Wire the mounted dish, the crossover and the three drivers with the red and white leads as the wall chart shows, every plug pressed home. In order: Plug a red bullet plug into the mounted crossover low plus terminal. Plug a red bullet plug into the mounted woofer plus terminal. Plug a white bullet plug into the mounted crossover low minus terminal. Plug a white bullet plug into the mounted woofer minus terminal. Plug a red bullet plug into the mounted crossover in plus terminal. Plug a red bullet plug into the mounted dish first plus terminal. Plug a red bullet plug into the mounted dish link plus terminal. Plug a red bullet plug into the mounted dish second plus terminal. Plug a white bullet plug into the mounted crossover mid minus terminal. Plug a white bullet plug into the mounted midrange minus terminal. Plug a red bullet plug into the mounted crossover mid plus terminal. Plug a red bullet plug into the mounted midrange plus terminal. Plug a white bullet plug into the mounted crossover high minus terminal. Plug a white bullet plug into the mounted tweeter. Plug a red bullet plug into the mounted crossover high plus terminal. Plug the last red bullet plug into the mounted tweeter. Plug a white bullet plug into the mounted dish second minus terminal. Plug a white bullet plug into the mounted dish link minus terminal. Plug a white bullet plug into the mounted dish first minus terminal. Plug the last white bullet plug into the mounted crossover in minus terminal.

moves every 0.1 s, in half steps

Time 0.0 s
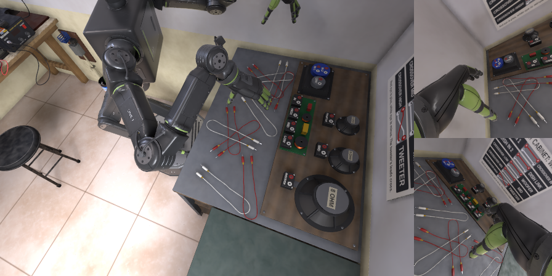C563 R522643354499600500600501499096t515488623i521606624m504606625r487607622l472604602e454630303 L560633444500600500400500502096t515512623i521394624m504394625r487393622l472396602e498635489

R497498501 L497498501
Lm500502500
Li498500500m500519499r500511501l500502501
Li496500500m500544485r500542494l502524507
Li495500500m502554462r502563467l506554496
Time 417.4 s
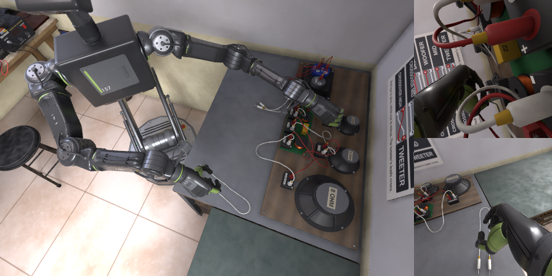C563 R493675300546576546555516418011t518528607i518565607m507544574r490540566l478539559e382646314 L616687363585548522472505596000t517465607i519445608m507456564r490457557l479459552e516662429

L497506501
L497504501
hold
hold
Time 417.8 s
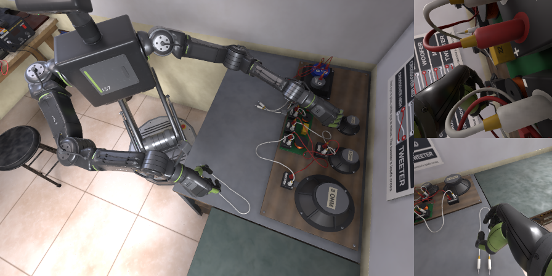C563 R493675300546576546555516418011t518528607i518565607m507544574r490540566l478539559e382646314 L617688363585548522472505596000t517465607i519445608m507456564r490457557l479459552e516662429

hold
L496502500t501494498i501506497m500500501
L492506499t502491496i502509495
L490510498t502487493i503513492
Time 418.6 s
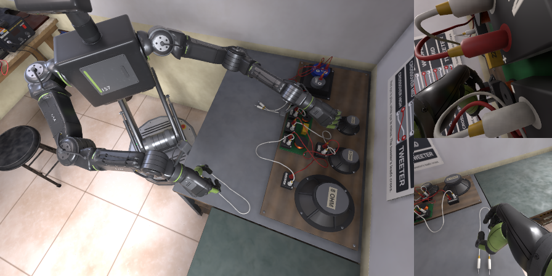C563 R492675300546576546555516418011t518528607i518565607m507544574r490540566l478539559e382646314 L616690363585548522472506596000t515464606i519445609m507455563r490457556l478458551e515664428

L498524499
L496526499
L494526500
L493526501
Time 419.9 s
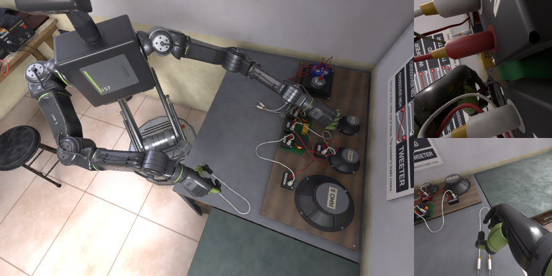C563 R493675300546576546555516418011t518528607i518565607m507544574r490540566l478539559e382646314 L616692363585548522472505596000t515464606i519444609m507456566r490458558l478459552e515664428

L496494500t503503501i499494499m500502509r500502505l501502505
L482486497t503504501i499494500m499501507
L470470494m500501504r500500502
L468460494t500501500i500499500m500499502r500500502l500500502
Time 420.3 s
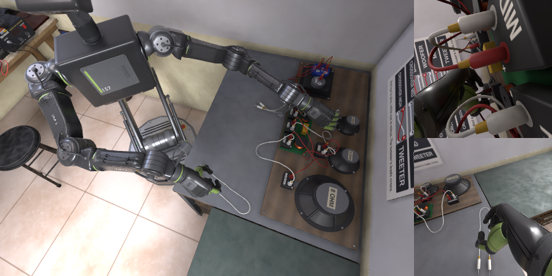C563 R493675300546576546555516418011t518528607i518565607m507544574r490540566l478539559e382646314 L612689362585548522472505596005t518468607i518438608m506457574r490460563l479460556e515664430

L470452494499500502500r500500502
L460440492501504507500r500500502l500500502
L444430490506510513500t500504500i500497500r500500502
L431428485507516520500r500500502
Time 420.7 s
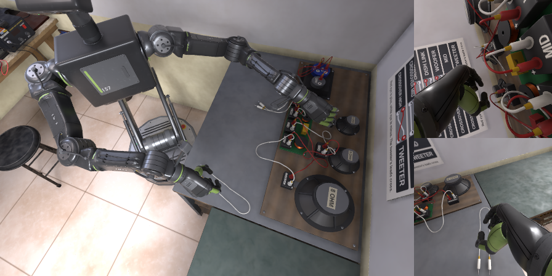C563 R493675300546576546555516418011t518528607i518565607m507544574r490540566l478539559e382646314 L603676360582553519477501597008t518470606i518437608m507456575r490460565l478460559e517657436

L425432478507518525500t500503500l500501501
L421444470509520525500
L424458465508518523500
L450476475505510515500
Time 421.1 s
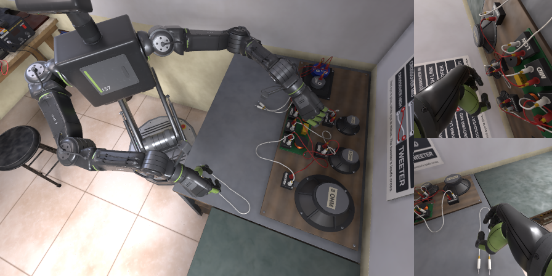C563 R493675300546576546555516418011t518528607i518565607m507544574r490540566l478539559e382646314 L587666353575565512490493599010t518471606i518435608m507456575r490460566l478461559e519648438

L480490492
hold
hold
R484490519506502500500e487494490 L475502492498500510500
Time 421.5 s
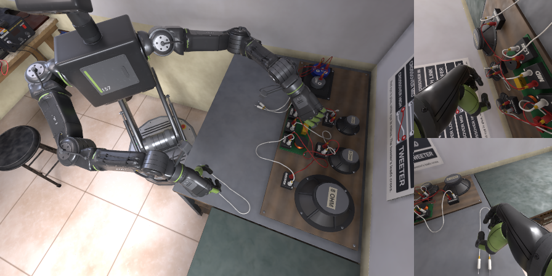C563 R493675300546576546555517418011t518528607i518565607m507544574r490540566l478539559e382646314 L586667352574567512491492599010t518471606i518435608m507456575r490460566l478461559e519648437

R465484538514502503500e467488480 L448506479495500522500
R443478561526504506500e452494474 L419512465495502533500
R428474581534506507500e443502475 L399516457495502539500
R422472591537506509500 L389518453496504542500
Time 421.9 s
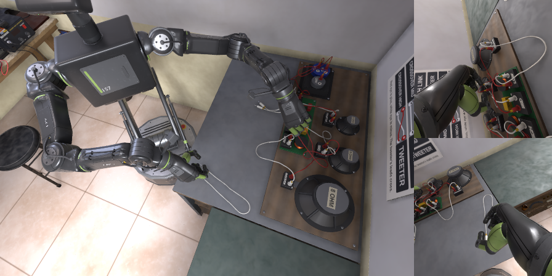C563 R481670315546567558550534421011t518528607i518565607m507544574r490540566l478539559e372645308 L567671344555583508494494600010t518471606i518435608m507456575r490460566l478461559e519652432

R421468595539506509500 L388516452496506542500
R419470594539506509500 L388518452496506542500
R423472590537506509500e452512489 L389520453499508540500
R438478572530504506500 L388520451499510540500
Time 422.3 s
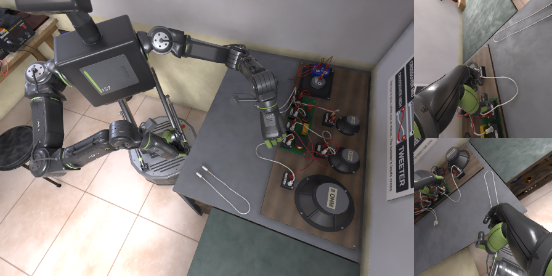C563 R465663334546553572543557430011t518528607i518565607m507544574r490540566l478539559e360648305 L542675333528596505502495600010t518471606i518435608m507456575r490460566l478461559e518658423

R459484548522502505500 L388520451499512540500
R477490525 L390522451501512541500
L390522451501514541500
L390526451502518542500
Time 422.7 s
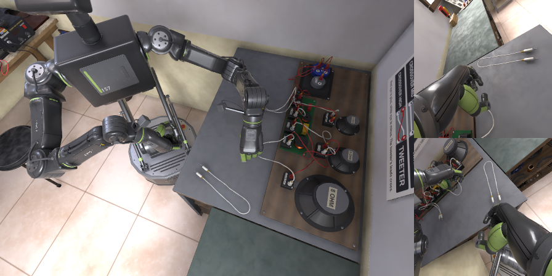C563 R461662339545548575542562434011t518528607i518565607m507544574r490540566l478539559e357649305 L518681323499600503513497599010t518471606i518435608m507456575r490460566l478461559e514665412

L390530451502524544500
L400534455503528546500
L412536460504530545500
L440528473503524536500
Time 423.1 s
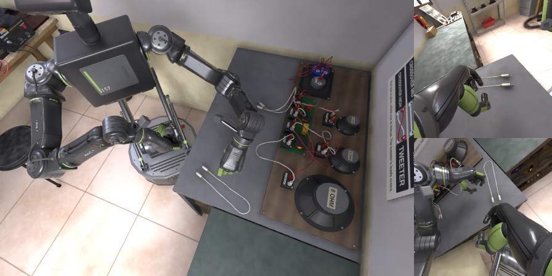C563 R461662339545548575542563434011t518528607i518565607m507544574r490540566l478539559e357649305 L497688313468594510534502594010t518471606i518435608m507456575r490460566l478461559e507672399

L468518487502516522500
L487510495502510512500
L494502498500504504500
L497498501
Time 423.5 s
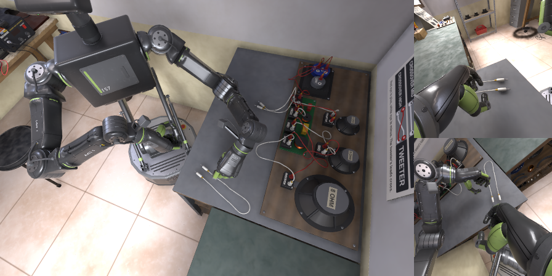C563 R461662339545548575542562434011t518528607i518565607m507544574r490540566l478539559e357649305 L494690312461591513540504592010t518471606i518435608m507456575r490460566l478461559e505673395

hold
L499498502500500500500
hold
hold
hold
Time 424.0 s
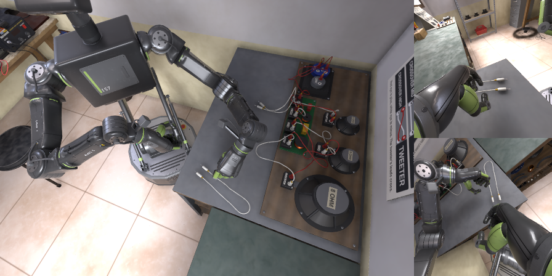C563 R461662339545548575542562434011t518528607i518565607m507544574r490540566l478539559e357649305 L494690312461591513540504592010t518471606i518435608m507456575r490460566l478461559e505673395

L477514508497502501500
L455532514493502501500
L445540519492502503500
L449538518492502503500
